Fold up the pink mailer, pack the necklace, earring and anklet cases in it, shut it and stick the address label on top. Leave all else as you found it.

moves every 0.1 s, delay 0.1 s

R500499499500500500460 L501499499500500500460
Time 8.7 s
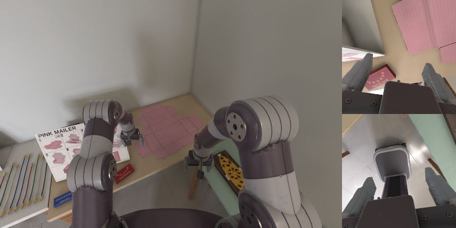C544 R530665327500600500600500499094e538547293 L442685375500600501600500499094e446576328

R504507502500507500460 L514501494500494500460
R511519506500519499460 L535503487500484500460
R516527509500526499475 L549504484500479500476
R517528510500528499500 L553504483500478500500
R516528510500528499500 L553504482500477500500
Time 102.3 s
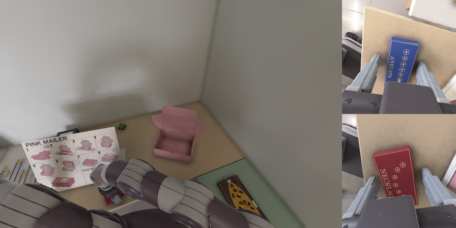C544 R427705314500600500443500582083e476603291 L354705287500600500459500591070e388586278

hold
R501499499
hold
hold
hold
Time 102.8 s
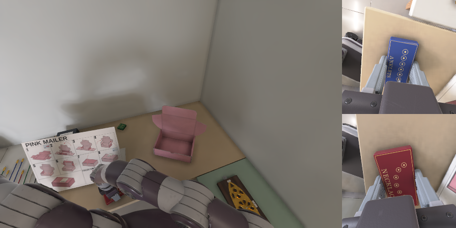C544 R427705314500600500443500582056e476603291 L354705287500600500459500591043e388586278

R508477502500504500500 L503475504500502501500
R517457505500509500500 L506452509501505502500
R533461509500517499500 L514449519501510502500
R547476513500525499500 L519456529501515502500
R552484516499529499500 L520461536501518503500
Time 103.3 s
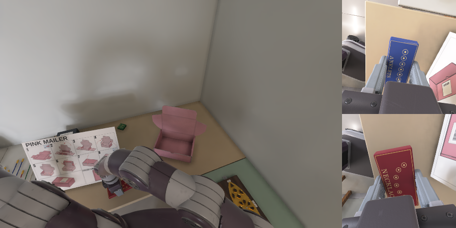C544 R437692317499600500460499592056e481588293 L358687294497600501470498595043e395574279

R553487516499529499500 L521462538502520503500
R553488515500529499500 L522463538502520503500
R554487515500529499500 L522462538502520503500
R554487515500529498500 L523462537502520503500
R554487515500530498500 L523462538502520504500
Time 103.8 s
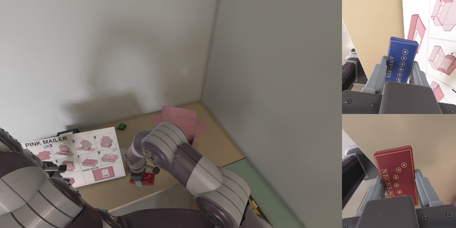C544 R465685326499600500514500599056e496572298 L369666314491599506506495600043e412559285

R554487516500530499500 L522463538502520504500
R553487516500529499500 L523463538502520503500
R553488515500529499500 L527465536502522502500
R553488515500529499500 L532468534501523502500
R554487515500529499500 L542478528500525502500
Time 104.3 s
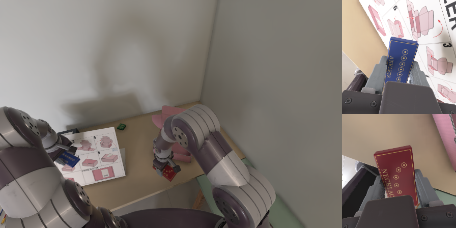C544 R493678335499600500565501576056e514562303 L382647335487598513545494589043e426549286

R554487515500530499500 L550489521498527500500
R553488515500530499500 L555500513496527499500
R552488515500529499500 L557506508495526498500
R553487516500529498500 L558509505494526498500
R550488515500528498500 L558509504494526498500
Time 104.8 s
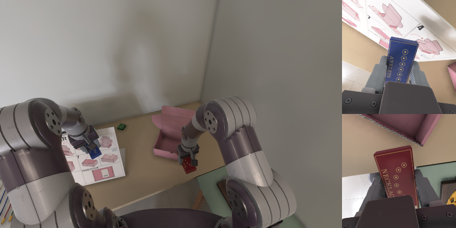C544 R522672343499600500595501530056e531556306 L410645344493599511581499558043e437546288

R531493508500517499500 L558509504495526497500
R511497502501506499500 L557510504495526497500
L556510503494526498500
L552509503494524498500
L533505502497515498500
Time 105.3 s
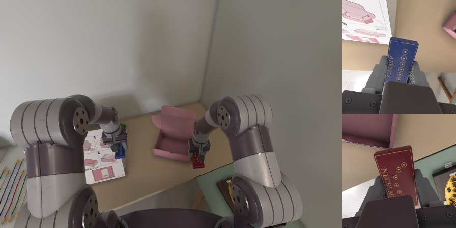C544 R533669347500600500600500509056e539555306 L441651347498600502599502513043e447547293

L513502500
hold
L500499498
hold
hold
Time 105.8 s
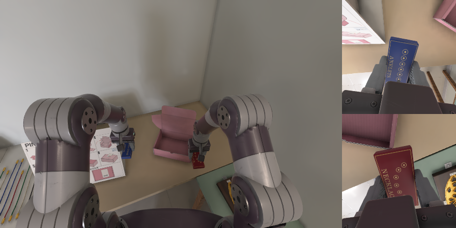C544 R533669347500600500600500509056e539555306 L446652347500600501600500505043e450548295

L500499499
R500499499
R499499499
hold
hold
hold
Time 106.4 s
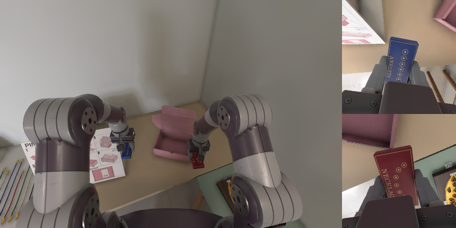C544 R532669347500600500600500509056e539555306 L446652347499600500600501505043e450548295

B502503496
B510512483
B520524467
L496502502 B528534454
B532539446
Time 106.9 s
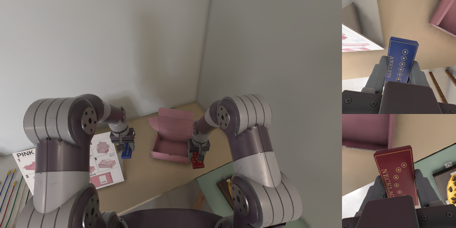C544 R531669347500600501600500509056e538555307 L445651348499600501600501505043e449548294

B533539445
B530535450
B523527461
B513516477
hold
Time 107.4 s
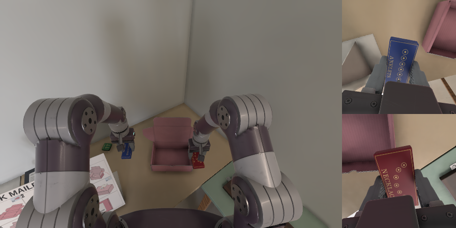C544 R533669346501600500600499509056e541555304 L447653346500600500600500505043e452548292

hold
hold
hold
hold
hold
